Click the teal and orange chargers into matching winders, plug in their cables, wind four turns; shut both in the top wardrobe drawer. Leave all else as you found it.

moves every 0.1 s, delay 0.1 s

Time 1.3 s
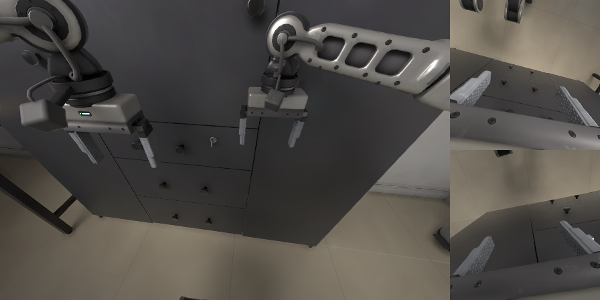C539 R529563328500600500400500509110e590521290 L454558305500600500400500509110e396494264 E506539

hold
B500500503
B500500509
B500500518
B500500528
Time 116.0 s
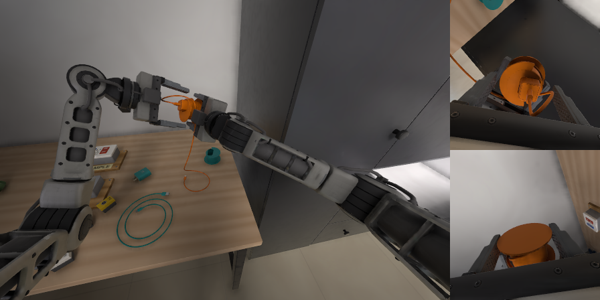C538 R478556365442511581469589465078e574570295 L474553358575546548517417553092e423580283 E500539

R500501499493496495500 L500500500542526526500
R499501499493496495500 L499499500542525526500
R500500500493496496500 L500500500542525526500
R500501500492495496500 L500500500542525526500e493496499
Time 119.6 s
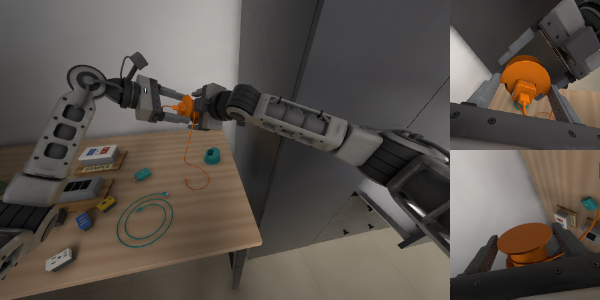C538 R477557364436537567487581443088e578551300 L474553358575545547535534412079e411574281 E500538

R500499501507504504500 L500500500459475474500
R500499501507504504500 L500500500459475474500
R500499500506504504500 L500500499458475474500
R500499500506504504500 L500499500458475474500e510506502
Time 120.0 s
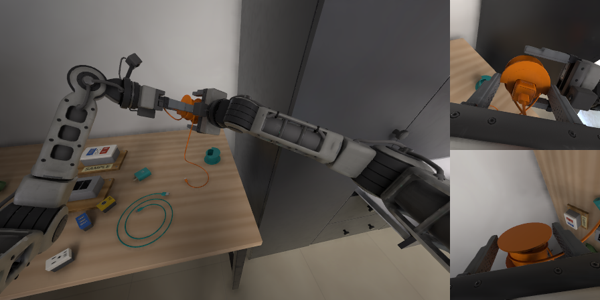C538 R477557364437528573481585451088e577557299 L474553358575545548563471428079e414576282 E500539

R500500500506503504500 L500499500458474473500
R501500501506503504500 L501500500458474473500
R501499501506504504500 L500500500458475474500
R500499500507504504500 L500500500458475474500e512504502
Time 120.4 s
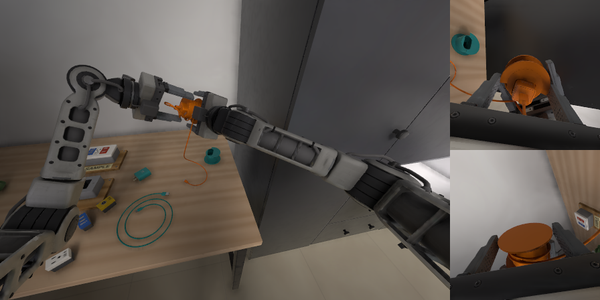C538 R478556364440516579472588461088e576564297 L474552358575545548552415498079e418578283 E500539

R500499500507504504500 L500499500458475474500
R500499501506504504500 L500499500458475474500
R500499501506504504500 L500500500458475474500
R500499500506504504500 L500500500458475474500e515506502
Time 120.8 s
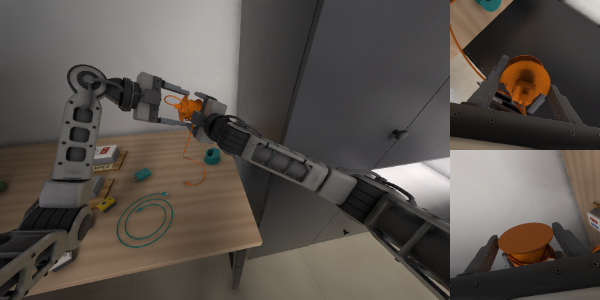C538 R477556365445505583465589471088e573571294 L474553358575546548506423564079e423580284 E500538

R501500500506503504500 L500500500458475474500
R502500501506503504500 L501500500458475474500
R501499501506504504500 L500500500458474474500
R500499500506504504500 L500499500459474474500e518504502
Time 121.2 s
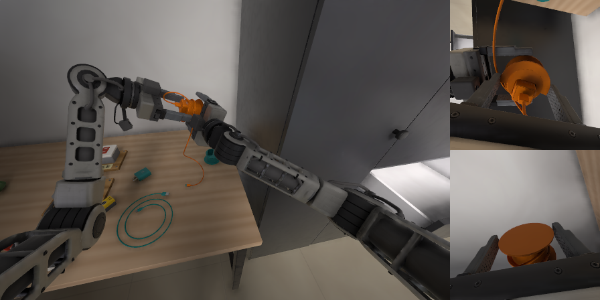C538 R478556365449494586458589481088e570578290 L474553358575546547456482588079e429582285 E500539

R500499500505503503500 L500499499469481480500
R501500500 L501500499486492491500
L500500500
L500500500500500500500
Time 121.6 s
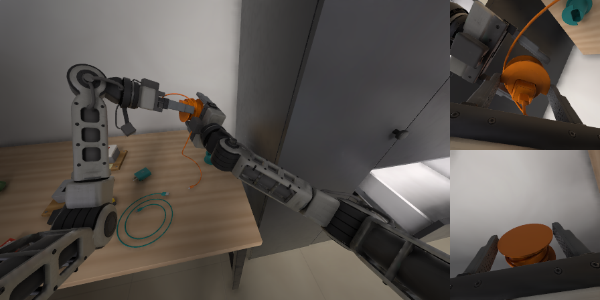C538 R478555365452488587454588488088e567583287 L474553358575545548438524575079e435583285 E500539

hold
hold
hold
hold
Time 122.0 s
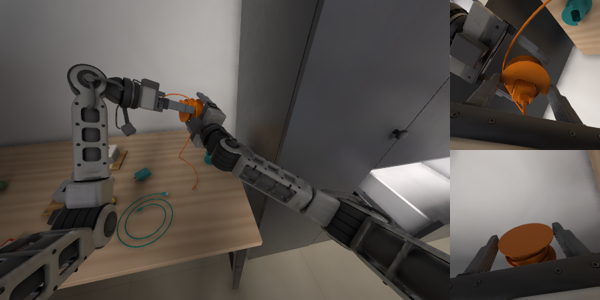C538 R478555365452488587454588488088e567583287 L474553358575546548438524575079e435583285 E500539

hold
hold
hold
hold
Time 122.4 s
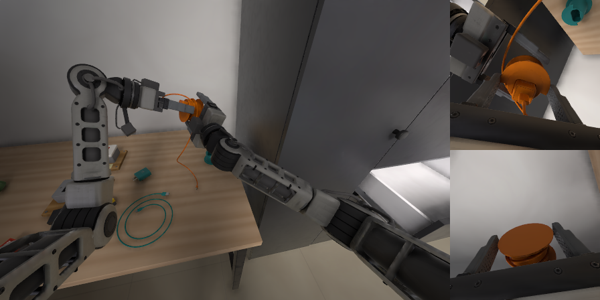C538 R478555365452488587454588488088e567583288 L474553358575546548438523575079e435583285 E500539

hold
hold
hold
hold
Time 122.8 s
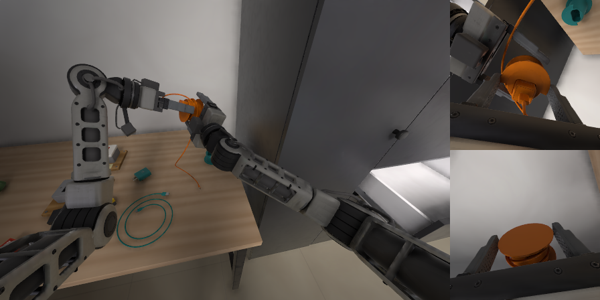C538 R478555365452488587454588488088e567583288 L474553358575546548438523575079e435583285 E500539

hold
hold
hold
R500500500500500500460
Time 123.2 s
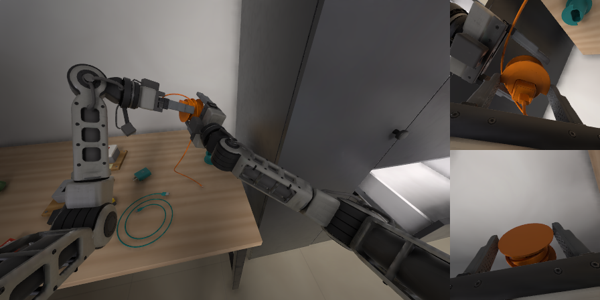C538 R478555365452488587454588488088e567583288 L474553358575546548438523575079e435583285 E500539

R500500500500500500460
R500500500500500500460
R500499499500500500490
R500499499500500500490 L500500500500500500514
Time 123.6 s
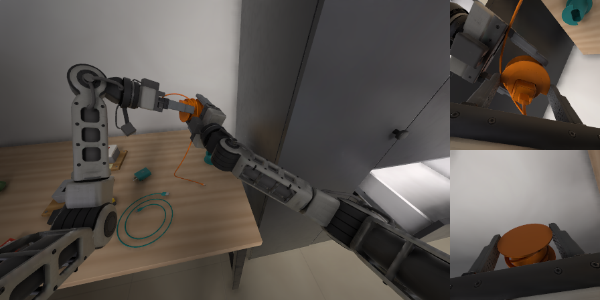C538 R478555365452488587455588487078e567583288 L474553358575545548438523575079e435583285 E500539

R500499500500500500490
hold
R500500500
R500500500499499499500 L500500500509506506500
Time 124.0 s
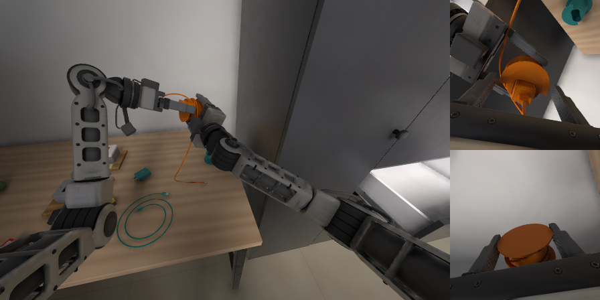C538 R478555365452488587455588487078e567583288 L474552358575545548438524575093e435583285 E500539

R499501499496497497500 L500500500526516516500
R499501500493496496500 L499500500538523523500
R500501500492496495500 L500500499542525526500
R500500499493496495500 L500500500542525526500e487497498
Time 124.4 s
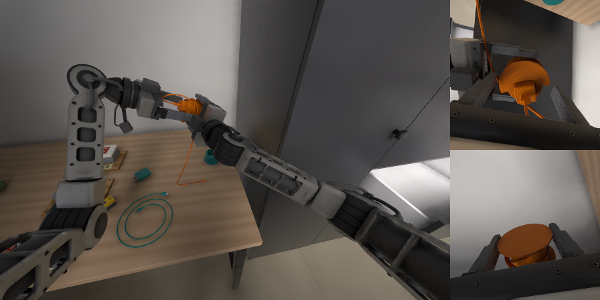C538 R478556365448496586459589479078e569579290 L474553358575545548459476588093e430582285 E500539

R500501499493495496500 L500500500542525526500
R500501500493495496500 L500500500542525526500
R499501500492496495500 L500499500543525526500
R499501499492496495500e508477509 L500499500543525526500
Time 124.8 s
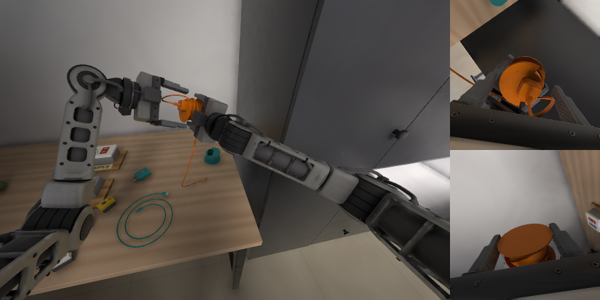C538 R478556365443507582466589469078e574571294 L474553358575545548503425566093e424580284 E500539

R500501500493496496500 L500500500542525527500
R500501500493496496500 L500500500542525527500e491496499
R500501499493495495500 L499500500542526526500
R500500499493495495500 L500500500542526526500
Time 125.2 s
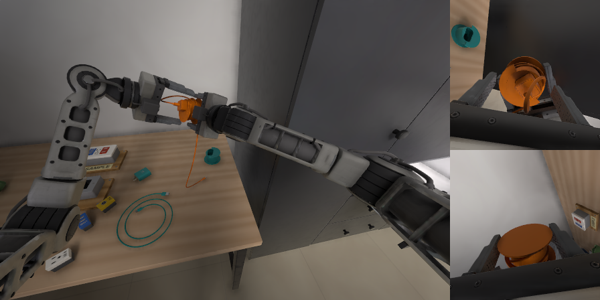C538 R477557364439522576476587456078e576562297 L474552358575545548555417492093e419578283 E500539

R500500499492496496500 L500500500542525526500
R500500499492496496500 L500500499542525526500
R500501500493495496500 L500500499542525526500e494497498
R500500499493495496500 L500500500542525526500
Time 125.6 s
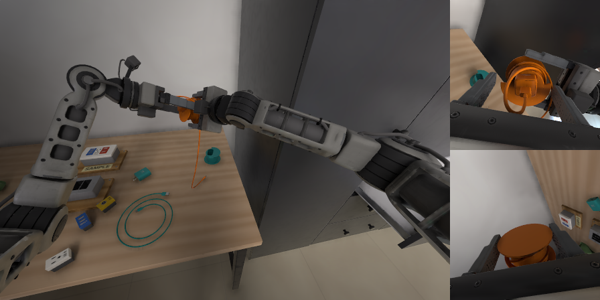C538 R477557364436534569485582445078e578553300 L474552358575545548564468430093e414576282 E500539

R500500499493496495500 L500500500542526526500
R500501499493496495500 L500499500542526527500
R499501499493496496500 L500500500543525526500
R500501499492496496500 L500500500543525526500e496498498
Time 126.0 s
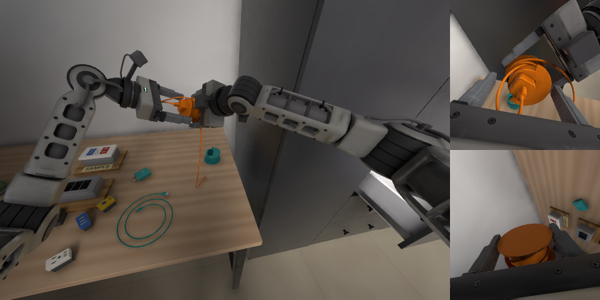C538 R477557364435546560495577436078e578546301 L474552358575546548530540414093e411574281 E500539

R500500499492495495500 L500501500542525526500
R500500499494496497500 L500500500542525527500
L499500500542525527500
L500499500542526526500
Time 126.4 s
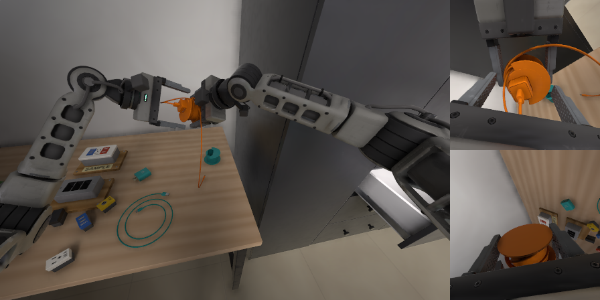C538 R477558363434555551503570429078e576542302 L474553358575545548477586455093e409573281 E500539

L500500500542526526500e498498500
L500500500533520520500
L500500500516509510500
L500500500504502503500
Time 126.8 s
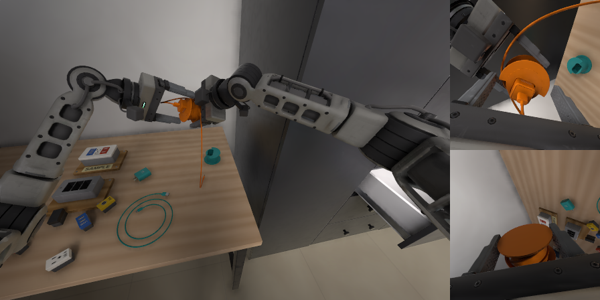C538 R477558363434555552502570429078e576542302 L474553358576545548443581513093e408571280 E500539

hold
L500500500500500500460
L500500500500500500460
L500500500500500500460
